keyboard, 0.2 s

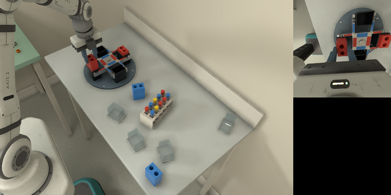R -231 697 762, 0 100 0, 79 0 61, 32. Base. Camera 818, 0 79 62, 100 -1 0

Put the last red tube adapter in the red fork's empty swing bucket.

> f20 x9
